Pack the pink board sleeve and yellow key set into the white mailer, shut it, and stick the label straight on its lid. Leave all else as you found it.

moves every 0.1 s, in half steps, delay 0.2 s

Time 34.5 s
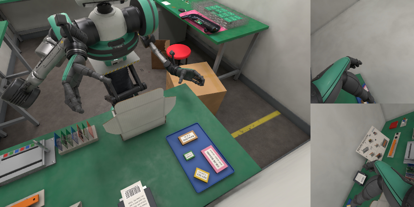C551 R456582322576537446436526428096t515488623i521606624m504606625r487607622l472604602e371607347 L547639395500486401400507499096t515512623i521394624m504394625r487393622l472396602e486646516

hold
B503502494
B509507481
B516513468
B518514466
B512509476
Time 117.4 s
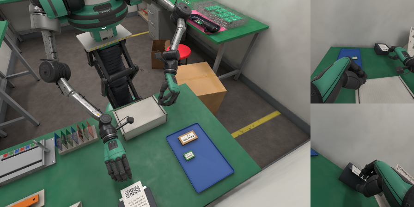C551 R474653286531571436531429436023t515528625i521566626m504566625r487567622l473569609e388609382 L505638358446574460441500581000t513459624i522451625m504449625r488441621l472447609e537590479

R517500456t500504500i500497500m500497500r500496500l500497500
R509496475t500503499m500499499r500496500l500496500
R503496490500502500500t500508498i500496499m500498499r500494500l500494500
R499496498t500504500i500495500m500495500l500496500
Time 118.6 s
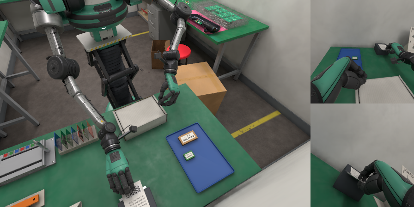C551 R479652274530571436530429436004t515538624i521556625m504558625r487554621l472556609e403601377 L505638358446574460441500581000t513459624i522451625m504449625r488441621l472447609e537590479

Rt500503499i500497499m500499499l500497500
R499500498t501509497i500493499m500498499r500498499
Rt502514495i500491498m500497498r500497499
Rt502515494m500496498
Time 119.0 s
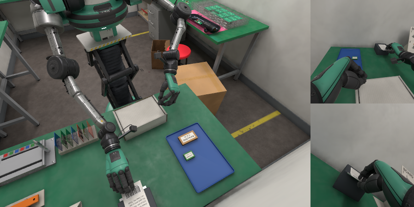C551 R479651275530571436530429436003t515537625i521557625m504555626r487552622l472553609e403601377 L505638358446574460441500581000t513459624i522451625m504449625r488441621l472447609e537590479

Ri499492497m500496498r501497499
Rt501514495
Rt501513496m501496498r501496498
hold
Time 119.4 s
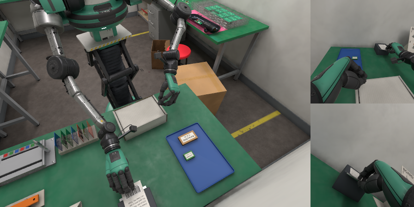C551 R479651274530570436530429437000t515540624i521554626m504554625r487551622l472551609e403601377 L505638358446574460441500581000t513459624i522451625m504449625r488441621l472447609e537590479

hold
R500488500m500496498r501497499
R500470500
R500442503
R499418508t501510496i499491497e444506493
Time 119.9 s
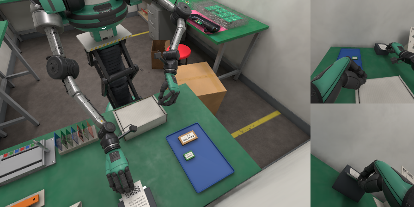C551 R479650274530570436530429436000t515541624i521554625m505554625r487551622l472551609e402602377 L505638358446574460441500581000t513459624i522451625m504449625r488441621l472447609e537590479

R498404520499500498500e435498488
R500410538e433496489
R500436568500498500500e433504502
R502462593500496500500e437514514
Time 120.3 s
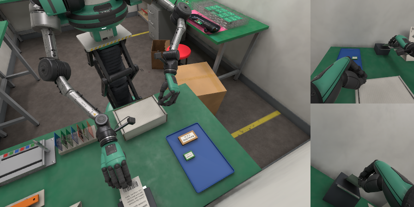C551 R478635276530570436530429436000t515542624i520553626m504554625r488548621l472551609e392603376 L505638358446574460441500581000t513459624i522451625m504449625r488441621l472447609e537590479

R503480607497496500500e446520525
R504488609e455522527
R504494609499498498500e464522528
R504500609498498497500e468524530
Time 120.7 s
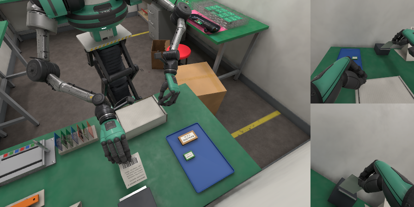C551 R478625293531570436531429437000t515542624i520553626m504554625r488548621l472551609e378605378 L505638358446574460441500581000t513459624i522451625m504449625r488441621l472447609e537590479

R504504612e475524533
R504506612497498500500
R504508609
R504512609499498498500
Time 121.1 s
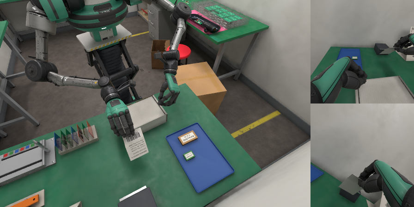C551 R479625316533569435531427439000t515542624i520553626m504554625r488548621l472551609e371610384 L505638358446574460441500581000t513459624i522451625m504449625r488441621l472447609e537590479

R504516609
R504520609499498498500i500491496m500497499e495522539
R504524602e498520537
R502528590497500500500e500520536
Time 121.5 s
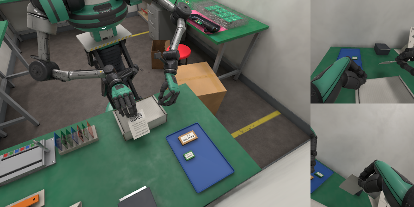C551 R479627339534568435531427440000t515542624i520553626m504554625r488548621l472551609e369615393 L505638358446574460441500581000t513459624i522451625m504449625r488441621l472447609e537590479

R502526567499500498500
R502522544
R498522530
R491526525
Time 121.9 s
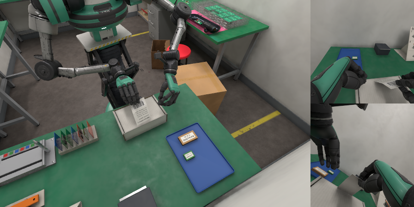C551 R479632357535567434531426441000t515542624i521552625m504554625r488548621l472551609e368619400 L505638358446574460441500581000t513459624i522451625m504449625r488441621l472447609e537590479

R487526523497500500500
R489522519496500498500
R494514512
R498506504
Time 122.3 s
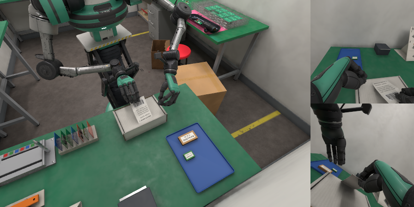C551 R478637363535566434531425441000t515542624i521552625m504554625r488548621l472551609e367620403 L505638358446574460441500581000t513459624i522451625m504449625r488441621l472447609e537590479

hold
hold
hold
hold
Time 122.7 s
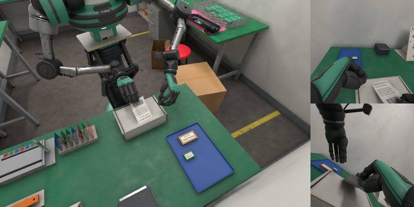C551 R477639365535566433531425442000t515542624i521552625m504554625r488548621l472551609e366621404 L505638358446574460441500581000t513459624i522451625m504449625r488441621l472447609e537590479

hold
hold
hold
hold
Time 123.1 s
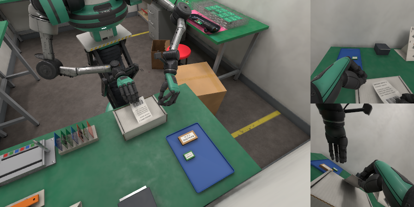C551 R477639364535566433531425442000t515542624i521552625m504554625r488548621l472551609e366621404 L505638358446574460441500581000t513459624i522451625m504449625r488441621l472447609e537590479

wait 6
Rt501509497m500496498
hold
hold
hold
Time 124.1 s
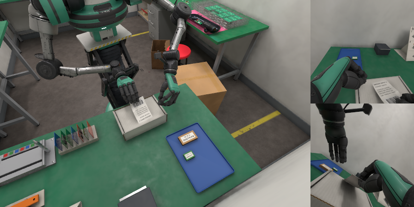C551 R477639364535566433531425442000t515542624i521552625m504554625r488548621l472551609e366621404 L505638358446574460441500581000t513459624i522451625m504449625r488441621l472447609e537590479

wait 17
Rt501509497i499490496
hold
hold
hold
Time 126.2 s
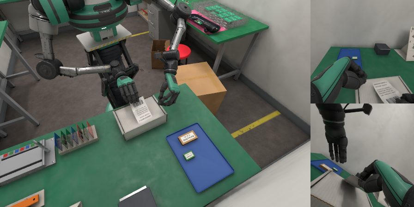C551 R477639364535566433531425442000t515542624i521552625m504554625r488548621l472551609e366621404 L505638358446574460441500581000t513459624i522451625m504449625r488441621l472447609e537590479

hold
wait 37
Rt501509497m500497499
hold
hold
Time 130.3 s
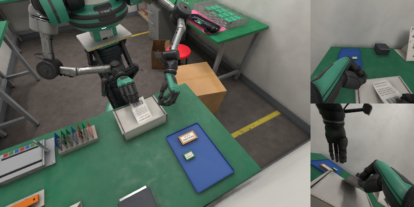C551 R477639364535566433531425442000t515542624i520552625m504554625r488548621l472551609e366621404 L505638358446574460441500581000t513459624i522451625m504449625r488441621l472447609e537590479

hold
hold
hold
hold
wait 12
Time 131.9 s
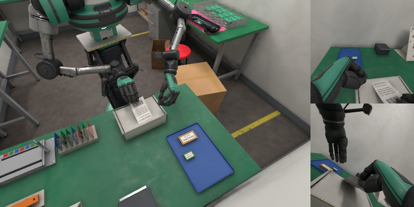C551 R477639364535566433531425442000t514542624i520552625m504554625r488548621l472551609e366621404 L505638358446574460441500581000t513459624i522451625m504449625r488441621l472447609e537590479

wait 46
R493504508499506498500 L474504490500504500500
R487510513499512496500 L447508481500510500500
R488520514 L430514476500512500500
R491526512499504498500 L433514476500512500500
R495528509 L434520478500510500500e478512462
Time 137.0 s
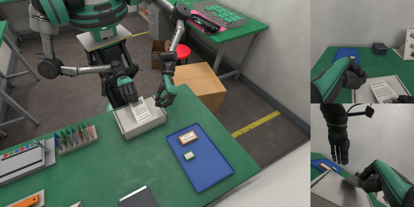C551 R476640366534565432527424441000t514542624i520552625m504554625r488548621l472551609e367622406 L499639356444574462444500583000t513459624i522451625m504449625r488441621l472447609e536592476

R496528508 L437522478500510500500
R498524504 L441530480500508500500
R500518503t501507498i500493497 L446534484500506500500
Rt500502499i500498499m500499499 L465532492
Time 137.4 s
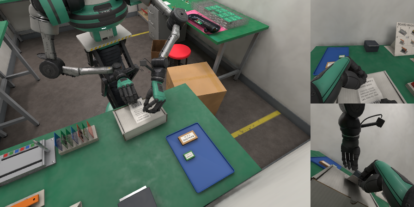C551 R475646368533564431526423441000t514542624i520552625m504554625r488548621l472551609e367622408 L485643352442574467451500587000t513459624i522451625m504449625r488441621l472447609e531594469

R500504500t500499500i500501500m500501500r500501500l500501500 L488524497
Rt500498500i500501500m500501500r500501500l500502500
Rt500498500i500502500m500502500r500502500l500503500 L503504500
Rt500497500i500502500m500503500r500503500l500503500
